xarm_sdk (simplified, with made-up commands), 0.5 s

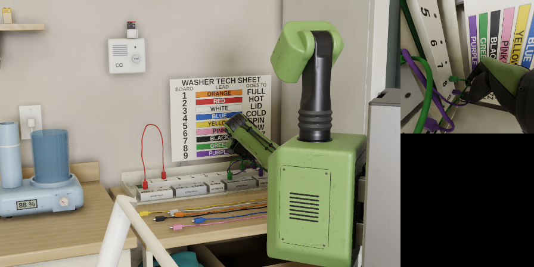R 476 -779 88, -36 -64 -68, 87 -49 0, 14, tips 15 26 125, 15 67 126, 7 43 74, -10 40 66. Base. Camera -189 1037 542, 42 -89 -19, -91 -42 -1
arm.set_servo_cartesian([476.3, -779.5, 87.5, 179.8, 47.1, 60.4])
arm.set_gripper_position(121)
arm.move_thumb(15.3, 26.5, 124.8)
arm.move_index(14.9, 67.0, 125.7)
arm.move_middle(6.5, 43.4, 74.0)
arm.move_ring(-10.0, 40.4, 65.7)
base.move(0.0, 0.0, 0.0)

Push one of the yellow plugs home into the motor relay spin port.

arm.set_servo_cartesian([493.7, -746.1, 133.2, 179.5, 47.3, 62.5])
arm.set_gripper_position(104)
arm.move_thumb(15.4, 28.1, 124.3)
arm.move_index(14.8, 66.3, 125.7)
arm.move_middle(6.5, 43.6, 74.3)
arm.move_ring(-10.0, 40.4, 65.8)
base.move(-0.1, 0.0, 0.0)
